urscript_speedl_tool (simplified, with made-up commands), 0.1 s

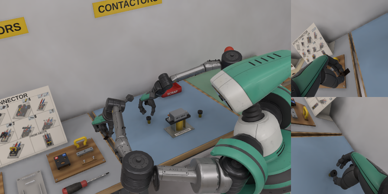R -62 827 1231, -1 100 0, -86 -1 51, 32, tips 15 24 124, 24 70 125, 6 70 125, -10 40 66, -22 39 59. L -240 773 1007, 0 100 0, 77 0 -64, 8, tips 15 -35 125, 24 -58 125, 6 -56 125, -10 -43 56, -22 -42 51. Base. Camera 896, -5 51 86, 100 9 0

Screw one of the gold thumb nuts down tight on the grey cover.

right: speedl(in_tool([0.002, -0.007, 0.092, 0.00, 0.00, 0.00]), a=5)
right: rq_move(171)
right: set_thumb([0.000, 0.000, 0.000])
right: set_index([0.000, 0.000, 0.000])
right: set_middle([0.000, 0.000, 0.000])
right: set_ring([0.000, 0.000, 0.000])
right: set_little([0.000, 0.000, 0.000])
left: speedl(in_tool([0.000, 0.000, 0.000, 0.00, 0.00, 0.00]), a=5)
left: rq_move(255)
left: set_thumb([0.000, 0.000, 0.000])
left: set_index([0.000, 0.000, 0.000])
left: set_middle([0.000, 0.000, 0.000])
left: set_ring([0.000, 0.000, 0.000])
left: set_little([0.000, 0.000, 0.000])
set_base([0.000, 0.000, 0.00])
